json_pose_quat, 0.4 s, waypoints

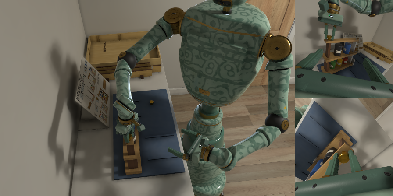R 540 -183 308, 0 0 -100, 100 8 0, 26. L 454 20 330, 0 -99 -11, -100 0 -1, 110. Base. Camera 1071 305 1250, -58 -41 -70, -55 84 -3
{"right": {"position": [0.540, -0.183, 0.308], "rotation": [0.001, 0.678, 0.735, 0.002], "gripper": 0.026}, "left": {"position": [0.454, 0.020, 0.330], "rotation": [0.470, 0.525, -0.527, 0.474], "gripper": 0.110}, "base": [0.000, 0.000, 0.000]}

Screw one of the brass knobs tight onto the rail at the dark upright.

{"right": {"position": [0.540, -0.183, 0.309], "rotation": [0.001, 0.684, 0.730, 0.001], "gripper": 0.042}, "left": {"position": [0.455, 0.020, 0.330]}}
